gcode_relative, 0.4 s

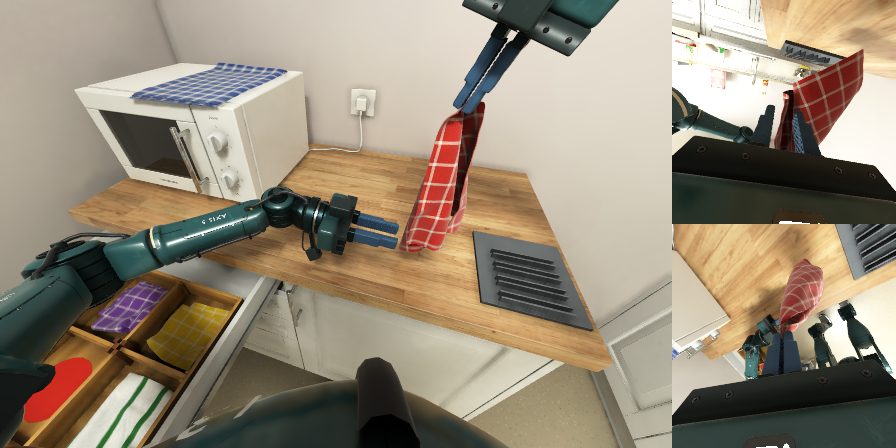R 461 -103 492, 15 27 -95, -46 -83 -31, 2. L 438 -40 272, -10 -99 -11, 100 -10 1, 26. Base. Head 8 42. Camera 112 12 583, 73 10 -67, 14 -99 0

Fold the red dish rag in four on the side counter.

T1 G91 G1 X0.0 Y0.0 Z0.0 A0.0 B0.0 C0.0 S0.0
T2 G91 G1 X-1.3 Y-14.8 Z-1.8 A0.0 B0.0 C0.0 S23.4
